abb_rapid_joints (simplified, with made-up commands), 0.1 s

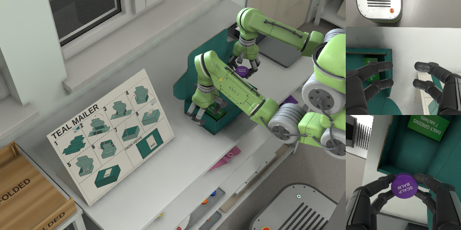R joints -22 -8 89 20 45 -127 44, 504 -31 134, 0 -1 -100, 93 38 0, 34, tips 19 -23 146, 18 28 146, -18 29 146, -18 -25 146. L joints 8 -30 87 54 59 -146 -40, 452 252 140, 0 0 -100, 0 100 0, 37, tips 18 27 131, 18 -26 131, -18 -26 131, -18 27 131. Torso joints 704. Base. Camera -204 1071 1370, 46 -46 -76, -71 -70 0
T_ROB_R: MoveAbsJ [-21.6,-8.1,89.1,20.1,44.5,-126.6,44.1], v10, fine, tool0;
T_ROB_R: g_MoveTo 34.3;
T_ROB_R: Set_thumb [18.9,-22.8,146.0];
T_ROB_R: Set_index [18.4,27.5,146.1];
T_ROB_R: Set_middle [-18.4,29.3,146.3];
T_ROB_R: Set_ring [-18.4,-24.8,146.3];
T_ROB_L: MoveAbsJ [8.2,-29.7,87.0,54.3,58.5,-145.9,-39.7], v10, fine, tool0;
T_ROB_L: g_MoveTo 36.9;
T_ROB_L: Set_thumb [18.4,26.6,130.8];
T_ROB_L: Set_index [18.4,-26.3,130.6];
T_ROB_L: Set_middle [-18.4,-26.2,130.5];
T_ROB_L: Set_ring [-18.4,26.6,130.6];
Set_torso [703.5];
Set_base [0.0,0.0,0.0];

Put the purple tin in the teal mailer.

T_ROB_R: MoveAbsJ [-24.3,-3.9,87.4,15.6,42.3,-122.7,60.5], v200, fine, tool0;
T_ROB_R: g_MoveTo 19.4;
T_ROB_R: Set_thumb [18.7,-14.5,143.5];
T_ROB_R: Set_index [18.4,13.8,142.9];
T_ROB_R: Set_middle [-18.4,15.1,143.0];
T_ROB_R: Set_ring [-18.4,-10.5,142.5];
T_ROB_L: MoveAbsJ [8.3,-29.7,87.1,54.3,58.6,-145.9,-39.8], v10, fine, tool0;
T_ROB_L: g_MoveTo 37.2;
T_ROB_L: Set_index [18.4,-26.8,130.7];
T_ROB_L: Set_middle [-18.4,-26.3,130.5];
T_ROB_L: Set_ring [-18.4,26.7,130.5];
Set_base [0.0,-0.1,0.0];
